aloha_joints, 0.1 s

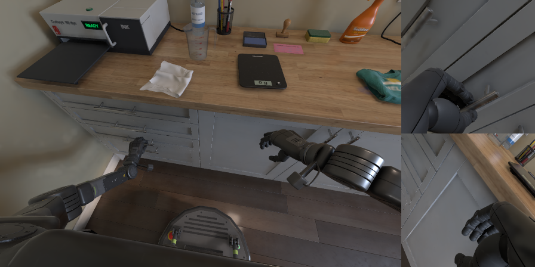R joints 37 70 -48 142 39 -55 40, 379 -177 827, 15 9 -98, 83 53 18, 28, tips 15 25 125, 21 69 125, 4 69 125, -12 69 122, -28 71 109. L joints 22 40 -61 51 -93 -39 162, 508 411 505, 61 8 -79, -78 -9 -62, 1, tips 15 -42 124, 21 -56 126, 3 -61 125, -13 -65 122, -28 -54 109. Torso joints 215. Base. Head 8 50. Camera 126 11 1288, 54 9 -84, 14 -99 -2
[0.391, 0.691, -1.058, 0.887, -1.619, -0.683, 2.819, 0.01, 0.015, -0.042, 0.124, 0.021, -0.056, 0.126, 0.003, -0.061, 0.125, -0.013, -0.065, 0.122, -0.028, -0.054, 0.109, 0.653, 1.220, -0.839, 2.473, 0.681, -0.958, 0.690, 0.30, 0.015, 0.025, 0.125, 0.021, 0.069, 0.125, 0.004, 0.069, 0.125, -0.012, 0.069, 0.122, -0.028, 0.071, 0.109, 0.215, 0.000, 0.000, 0.000, 0.140, 0.874]

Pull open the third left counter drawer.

[0.366, 0.712, -1.053, 0.925, -1.608, -0.693, 2.816, 0.00, 0.021, -0.080, 0.099, 0.019, -0.031, 0.114, 0.005, -0.050, 0.119, -0.012, -0.059, 0.120, -0.027, -0.054, 0.109, 0.651, 1.223, -0.838, 2.475, 0.680, -0.956, 0.692, 0.30, 0.015, 0.025, 0.124, 0.021, 0.069, 0.125, 0.004, 0.069, 0.125, -0.012, 0.069, 0.122, -0.027, 0.071, 0.109, 0.215, 0.000, 0.000, -0.001, 0.141, 0.874]
